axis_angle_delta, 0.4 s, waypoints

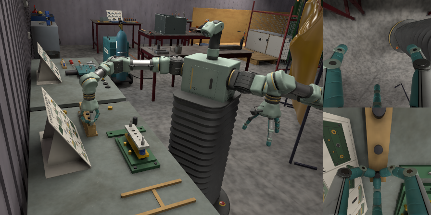R 539 -429 71, 0 0 -100, -50 86 0, 10, tips 0 -13 132, 13 7 132, -10 6 132. L 290 403 228, 0 0 -100, 0 -100 0, 142, tips 0 82 147, 71 -41 147, -71 -41 147. Base. Camera 1349 572 753, -76 -51 -41, -58 81 7

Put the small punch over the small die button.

right position: 0.1 -0.2 3.3; rotation: -0.33 0.94 0.13 0.1; gripper: 0.0; thumb: 0.0 0.6 -0.4; index: -0.9 -0.4 -0.6; middle: 0.6 -0.4 -0.5
left position: 0.0 -0.1 0.0
base: 0.0 0.0 0.0
